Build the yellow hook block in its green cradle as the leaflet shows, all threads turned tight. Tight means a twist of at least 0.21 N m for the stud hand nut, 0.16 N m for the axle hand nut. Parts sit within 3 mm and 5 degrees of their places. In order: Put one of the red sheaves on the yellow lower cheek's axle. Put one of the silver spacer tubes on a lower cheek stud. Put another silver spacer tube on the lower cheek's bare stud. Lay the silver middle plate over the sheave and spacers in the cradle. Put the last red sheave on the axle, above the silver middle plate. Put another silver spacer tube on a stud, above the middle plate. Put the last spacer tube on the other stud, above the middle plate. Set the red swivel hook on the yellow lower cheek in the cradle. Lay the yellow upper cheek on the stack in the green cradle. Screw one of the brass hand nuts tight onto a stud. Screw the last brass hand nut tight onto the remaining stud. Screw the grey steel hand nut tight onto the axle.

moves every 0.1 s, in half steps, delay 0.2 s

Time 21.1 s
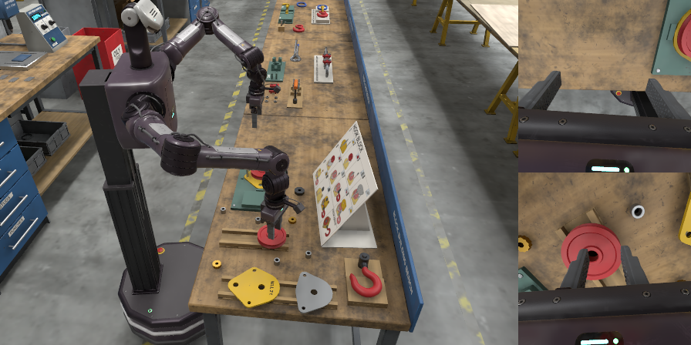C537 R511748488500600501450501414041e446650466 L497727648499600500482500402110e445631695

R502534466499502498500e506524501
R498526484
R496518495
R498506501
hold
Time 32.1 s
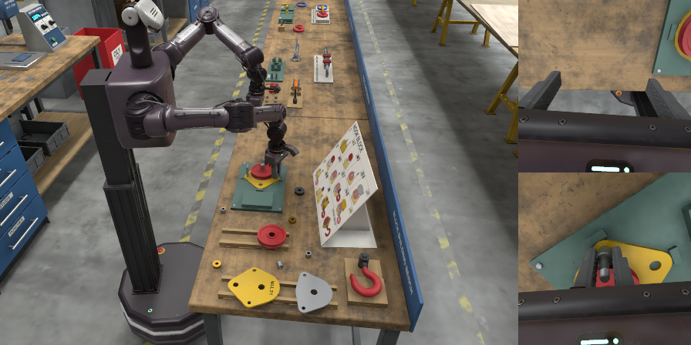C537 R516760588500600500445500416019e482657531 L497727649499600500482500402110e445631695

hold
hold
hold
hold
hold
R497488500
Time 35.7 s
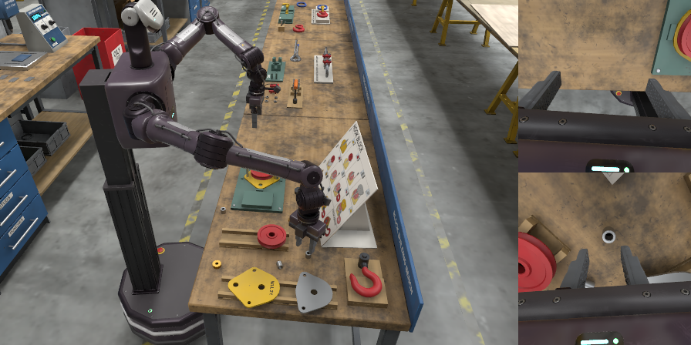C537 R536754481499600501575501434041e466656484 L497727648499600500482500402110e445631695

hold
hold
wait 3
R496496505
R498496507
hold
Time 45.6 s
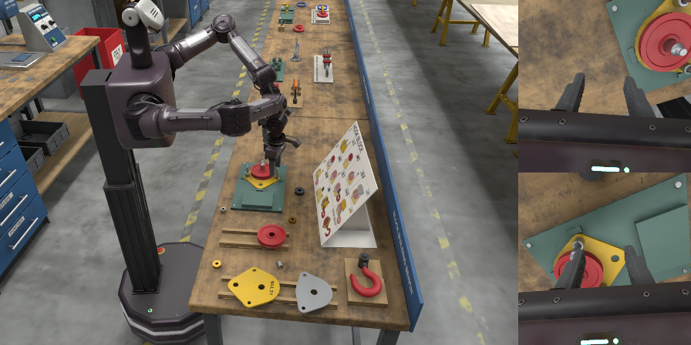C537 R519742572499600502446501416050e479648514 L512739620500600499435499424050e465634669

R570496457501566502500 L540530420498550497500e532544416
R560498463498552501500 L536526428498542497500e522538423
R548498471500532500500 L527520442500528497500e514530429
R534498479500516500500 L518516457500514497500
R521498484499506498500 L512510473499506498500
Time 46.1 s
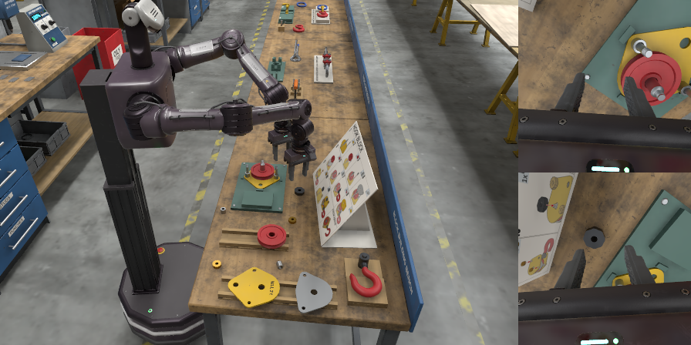C537 R538742562498600503409500458050e480651518 L524747599500600498409499459050e473642647

R510496493499502498500 L506506485
R503498498 L502502496
hold
hold
hold
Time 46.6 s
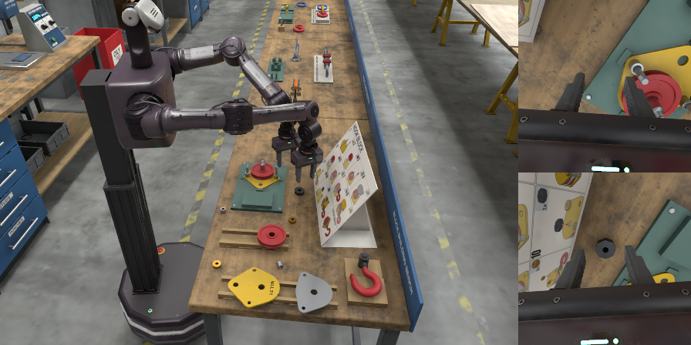C537 R542741559499600503408500461050e481651521 L526749595501600497408499461050e474645642

hold
hold
R494498502
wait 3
B502498497
B506490487
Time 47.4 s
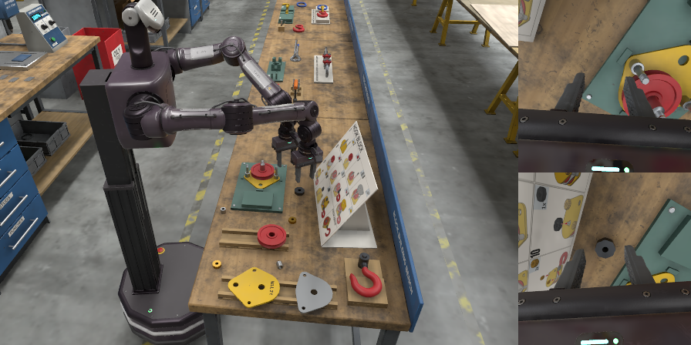C537 R542741560499600503408500461050e481651521 L526749595501600497408500461050e474645642

B512480472
B518469458
B523460446
B527453437
B529449431
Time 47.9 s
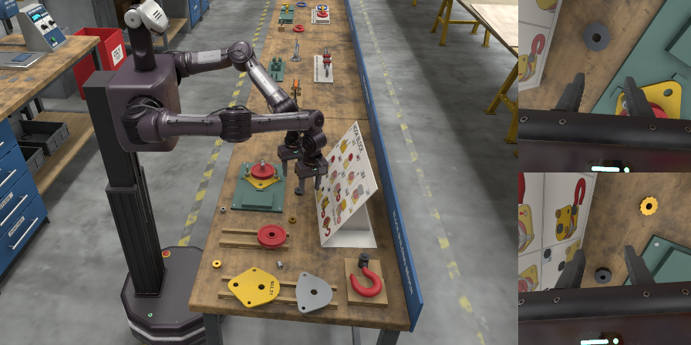C537 R546741529499600503404500472050e480652497 L534749566500600497404499473050e488645617

B529447429
R492494506 B529447429
B527450432
B525455438
B522461447
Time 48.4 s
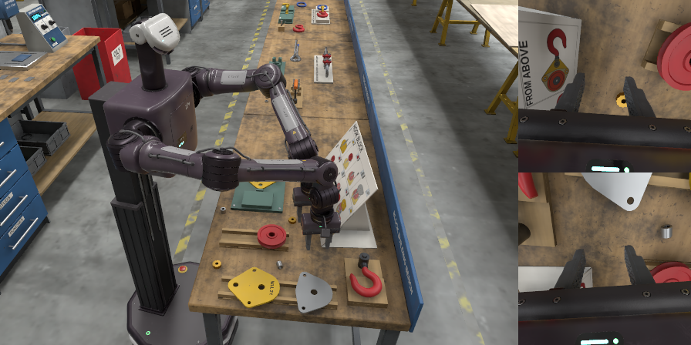C537 R539742453500600503400500501050e469651446 L539749491499600497400500502050e509644561

B518470459
B512480472
B505491487
hold
hold
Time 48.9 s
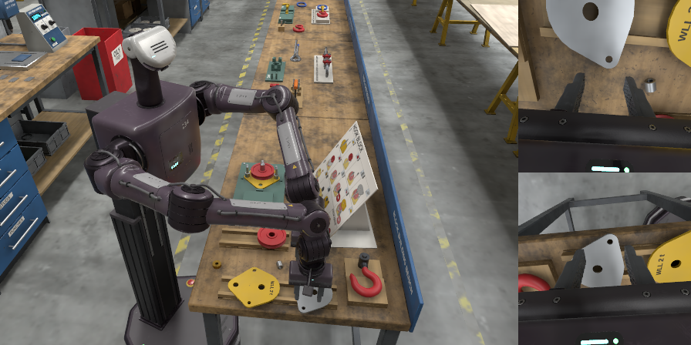C537 R531742424500600504401500513050e458651422 L535749462499600498401500513050e514644531

hold
hold
hold
hold
hold
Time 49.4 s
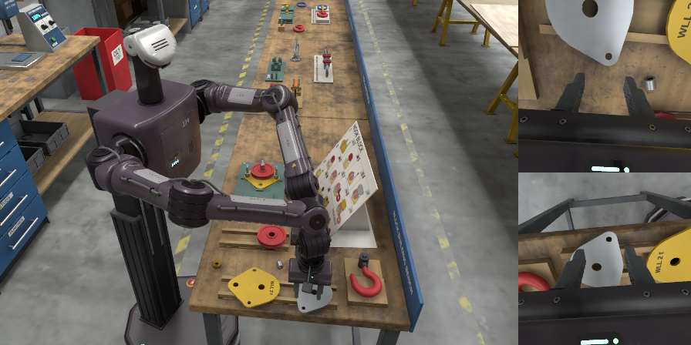C537 R531742425500600503401500512050e458651423 L535749464499600497401499513050e513645530

hold
hold
R498508504 L500506503
R498520501 L500516503
R498536501 L500526503
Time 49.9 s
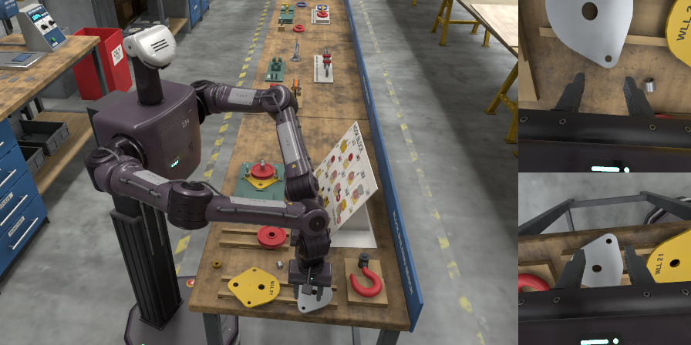C537 R531742426500600503401500512050e459652422 L535749464499600497401500513050e513645530

R498548501 L501530502e501538492
R498550504 L500524503e501534494
R498540504 L501514504e497522492
R498526504
R497514502 L497498502
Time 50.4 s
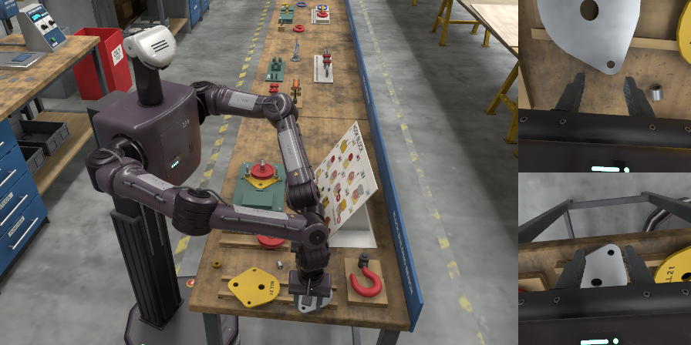C537 R531754425500600503401500512050e460659424 L536756464499600497401499513050e514651530

R497506502
hold
hold
hold
R496506501500498500500 L500506500
R494514499 L502514499499498498500
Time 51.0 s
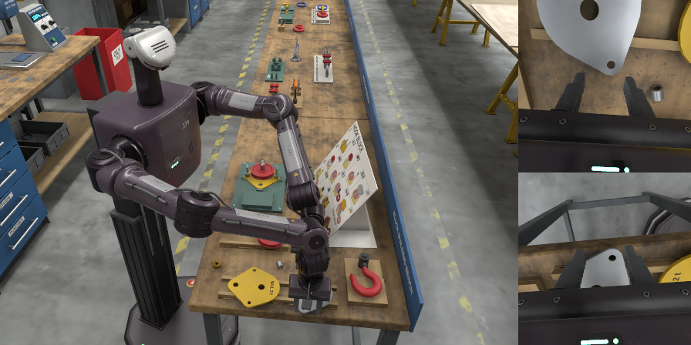C537 R532756425500600503401500512050e461660425 L536756464499600497401500513050e514651530

R496520501 L500522500
R497522500 L500524500
R497516502 L500518503
R495510504 L497510502
R497502510 L498502497
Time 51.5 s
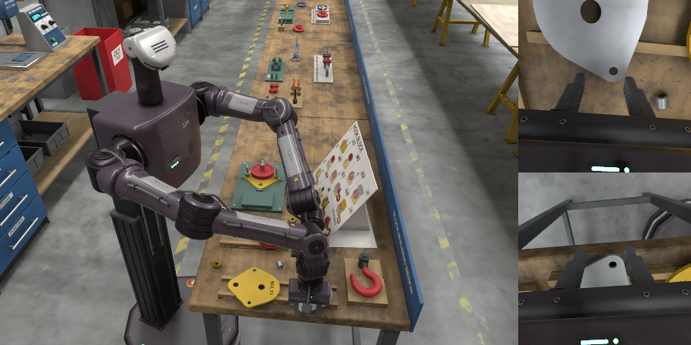C537 R532762425500600503401500511050e461663426 L536762463500600497401500512050e513655528

R498498514 L496500491
R499498516 L496498488e488518481
R498498514 L497498490e491524484
R498498517 L494498489e490520487
R498498521 L495498486e488512484
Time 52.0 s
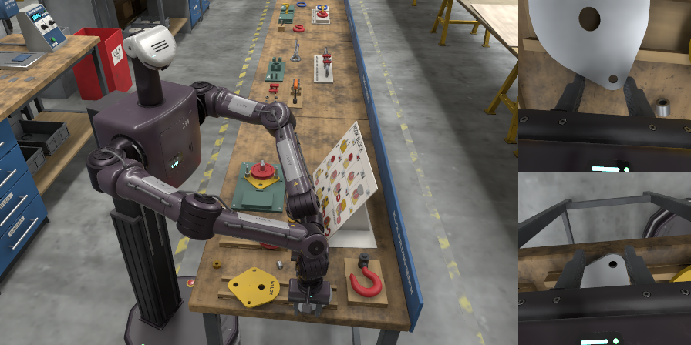C537 R532762427500600503401500512050e462664427 L536762461500600498401500511051e512658526

R501498524 L492498483
R500500527 L492498483
L492498483
hold
hold
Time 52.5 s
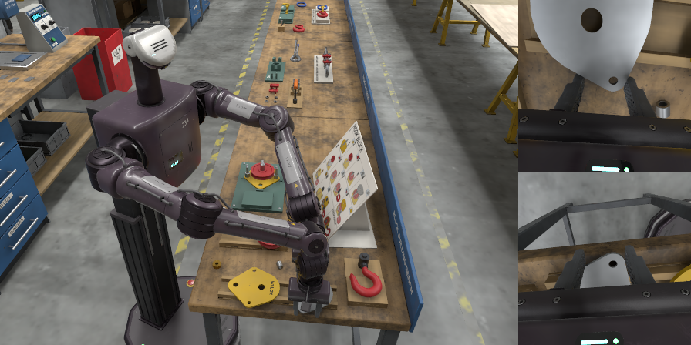C537 R532762427500600501401500514051e462664427 L536762461500600499401501510051e511659525

R500492527 L492490483
R500482527 L491482484
R500468533 L490466490
R497458542506490498500 L486454501494502502500
R499458558506480498500 L478454517493492500500
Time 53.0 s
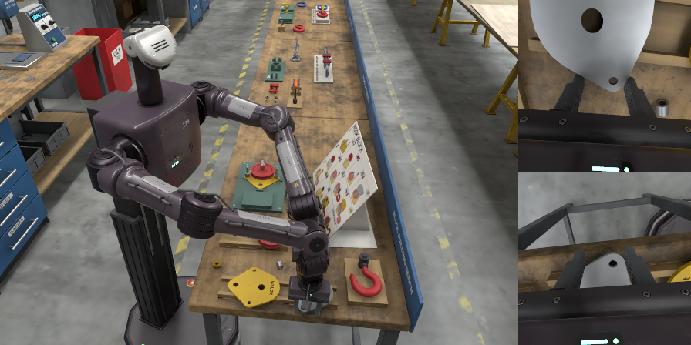C537 R532758428500600501401500514051e462662426 L536759462500600500400500509051e512657526

R501462572507472500500 L470458530493482500500
R504468579507464500500 L466464535493476500500
R507474582506460501500 L466468538493472500500e522482553
R505478584506458501500 L465472536493470500500e520486553
R501478584507460500500 L465472534493470500500e516492548
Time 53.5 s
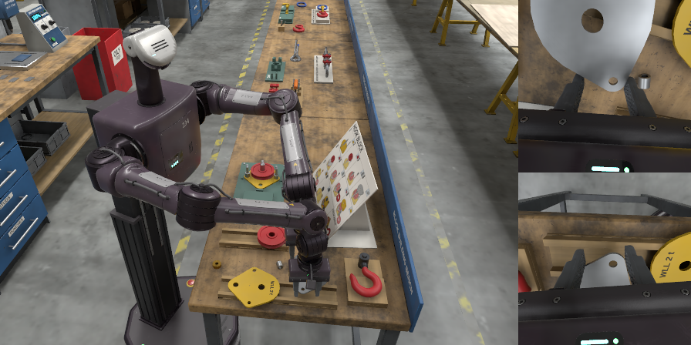C537 R532750439499600501400499493051e463656428 L530751473501600499401501488051e519650541

R498480581507462500500 L469474528493472500500e512494543
R498482574507466500500 L475474524493476500500
R494486569506472501500 L482478519494484499500
R492488563506480501500 L488480514494490499500
R490492553507486502500 L492482506
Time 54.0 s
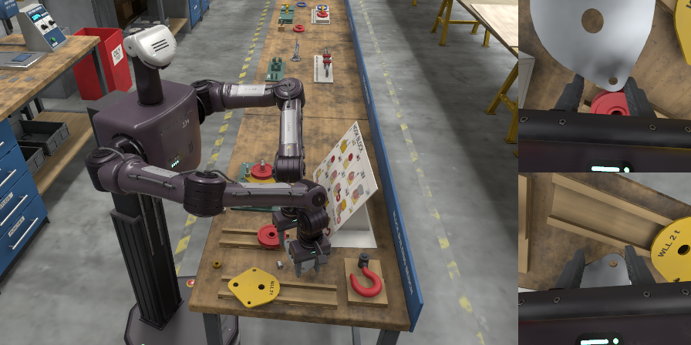C537 R534745453499600500406500466051e466652434 L522747485501600500407501462052e522648554

R488494541507490502500 L498484497
L500488487493502498500
R489498526
hold
hold
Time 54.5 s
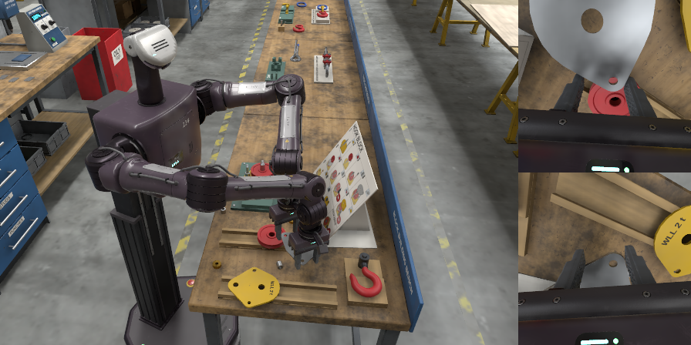C537 R534744458499600500407499463051e466651436 L521745489500600500409500458051e523648557

B500500502
B499499508
B499499518
L502490483 B498498527
B497497536
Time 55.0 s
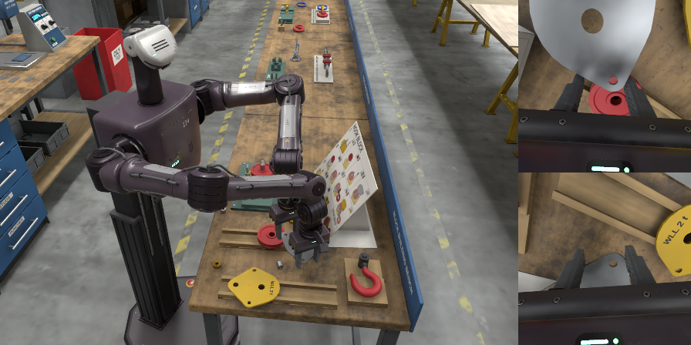C537 R535744462499600500409500459051e468651437 L521745493500600500411500455051e522648560

B496497544
B496497552
B496496558
B495495564
B494495570
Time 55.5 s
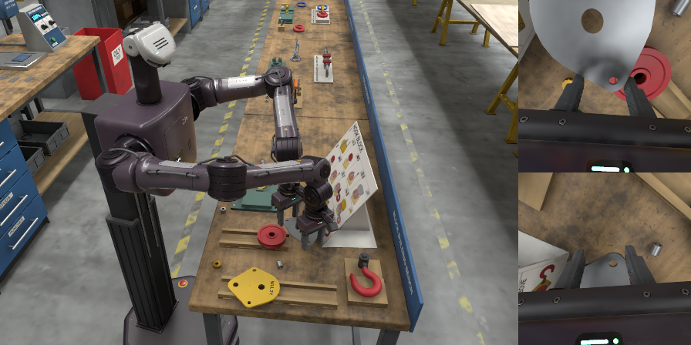C537 R542744483499600500417500445051e480651448 L523745512500600500419500441051e511648579

B494495574
B494494577
B494494578
B494494580
B494495580
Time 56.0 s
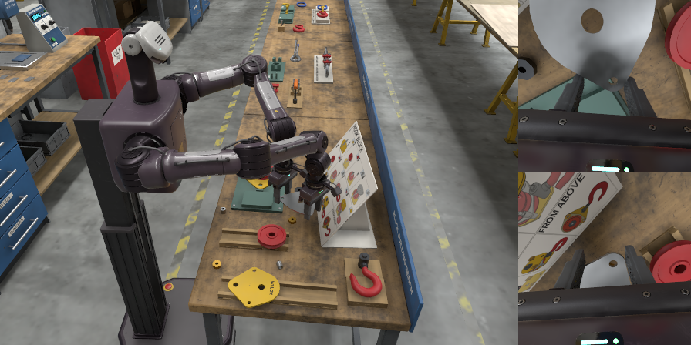C537 R544744525499600500438499421051e495651470 L517745547500600500442500419051e488648605

B494495578
B494495575
B495494572
B495495568
B495495563
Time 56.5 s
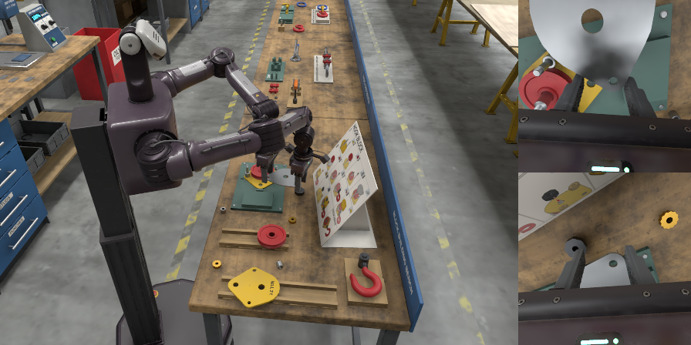C537 R535744560499600500461499408051e503651496 L503745573500600500465500406051e457648623

B495496556
B496497549
B497497541
L518490491 B498498533
B498498524
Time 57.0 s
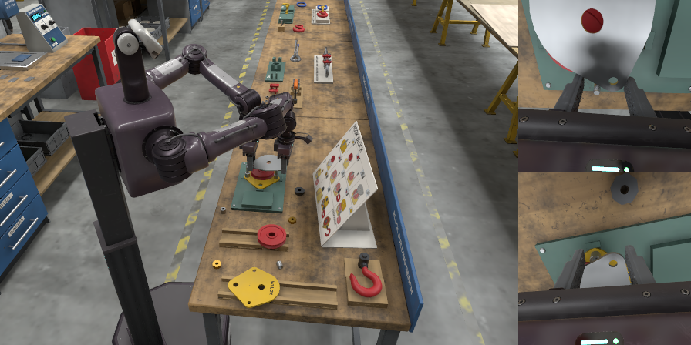C537 R521744586499600499482499402051e504651516 L487745592500600500487500401051e433648630

B499499514
B500500506
hold
hold
hold
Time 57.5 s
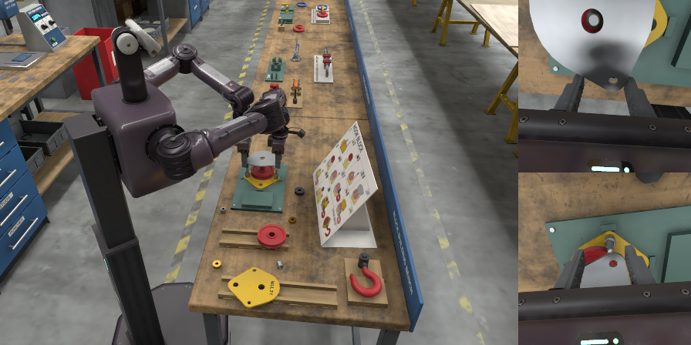C537 R518744590499600500486499401051e504651521 L484745595500600500490500400051e427648631

hold
R475504504502490506500 L518492491498502491500
R475510504 L517496490498500491500
R474516505502490506500 L517502490
R475520504 L518506491500502493500
R475520504 L520508493
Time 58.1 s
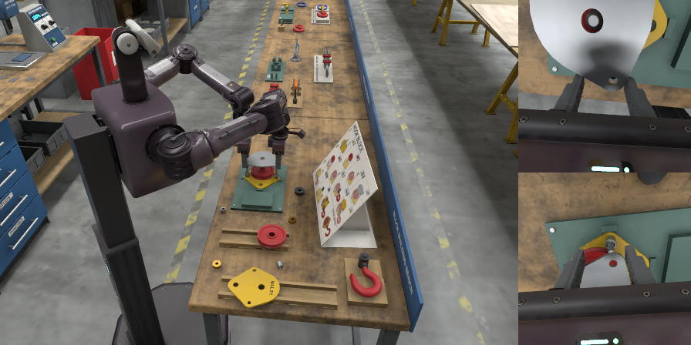C537 R518746590499600500487500401051e504652521 L484746594500600500492500400052e427649631

R474518502 L518506494
R474518502 L517506492
R474518502 L518508494
R474520502 L518514494
R474524502 L518518494
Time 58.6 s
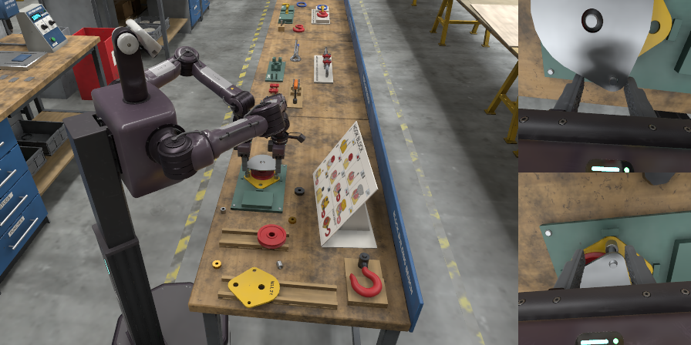C537 R518751590499600500488500401051e504655521 L484751594500600500493500400051e428651630

R475526504 L518518494
R475522504 L518514494
R474516502 L517508492
R474510502500492507504 L517500492500504493504
R481504502501492504500 L512496493498504494500
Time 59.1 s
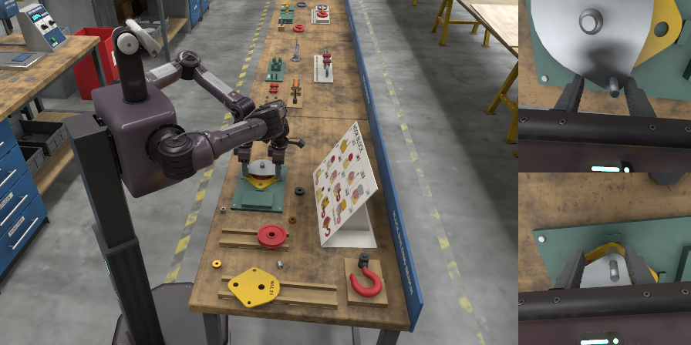C537 R519757590499600500488500401051e503659522 L484757594500600500493501400052e429655630

R486502501 L506494495
R493502500501494502500 L499492496499504496500
R502500496500496500500 L492492496500502500500
R508496494 L486494498
R511494494 L486496498501502502500
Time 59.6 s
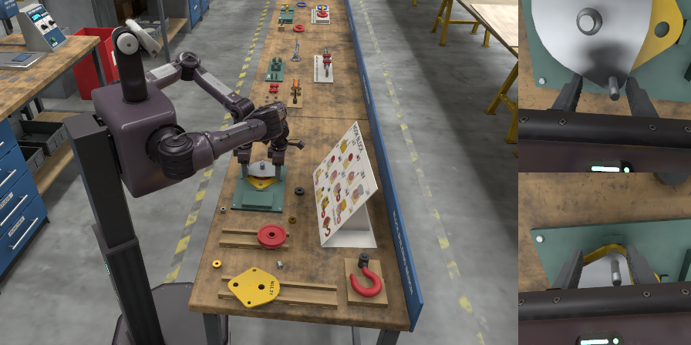C537 R518758591499600500491500400055e502659523 L484757594501600500491500400056e428655631

R508496497499500498500 L492496499
hold
hold
hold
hold
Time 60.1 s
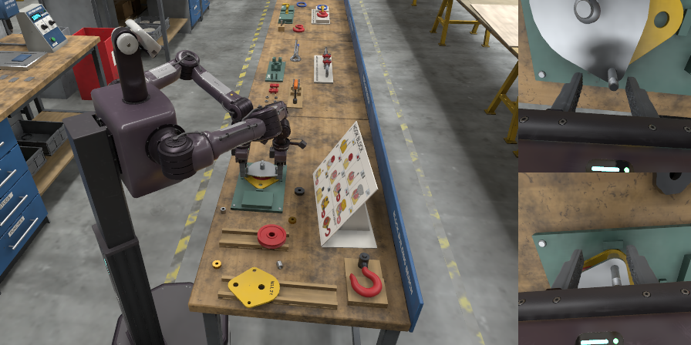C537 R520758590500600499491499400055e502659524 L482757594500600500491500400056e427654631

hold
R499498496
R501498494 L500498497
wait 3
R498486497 L499490498
R498472497 L499478498e502482496
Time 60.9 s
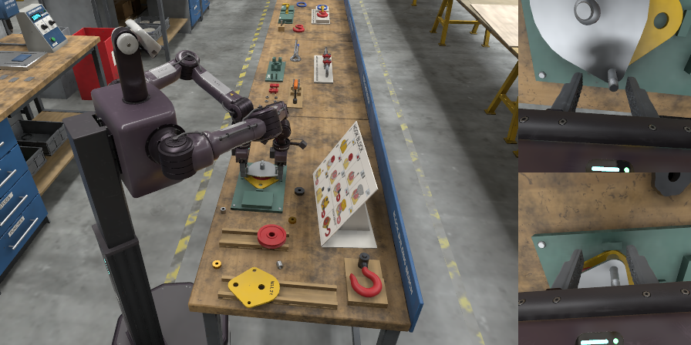C537 R521758590500600499491499400055e502659524 L482757594500600500491500400056e428654631

R498454497 L498462497e499474498
R495442494500500500540 L495452496
R494442482502500499540 L487458502
R492454466500500500540 L475472506
R492466439501500502540 L456486511
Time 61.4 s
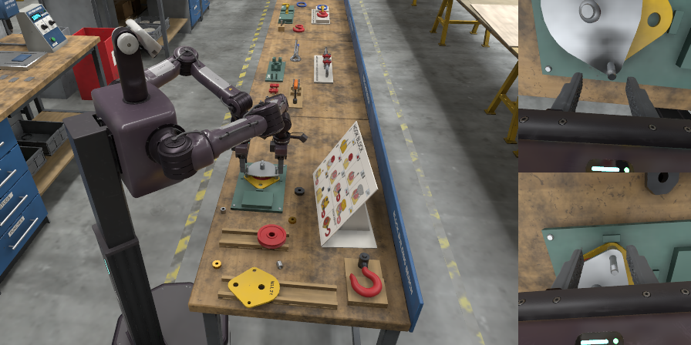C537 R520746589501600500491500400055e505652519 L481747594500600500491500400056e425649632

R488480417501500502540 L439498516
R484492399500500500540e534482409 L430506517
R481502392500498500534 L433510518
R481508392 L444512515
R483514390 L457510510
